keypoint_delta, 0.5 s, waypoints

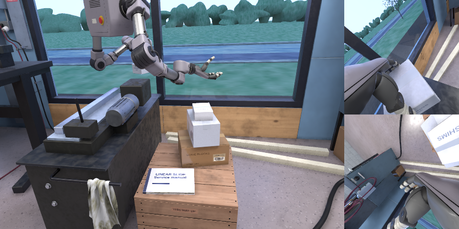R 248 248 1345, 85 -42 31, 43 90 3, 88, tips 15 -5 124, 25 98 125, 5 98 126, -15 99 121, -38 95 107. L -277 314 1949, 0 100 -2, -69 -1 -73, 96, tips 15 8 123, 28 -122 115, 5 -121 117, -18 -121 112, -41 -106 100. Base. Camera 1143, -2 37 93, 100 4 0

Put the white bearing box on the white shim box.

R500500501t500500500i500500500m500501500r500500500l500502499 L500497501500501500500500500t503455499i501521508m500512503r498507503l500499500 B492490483
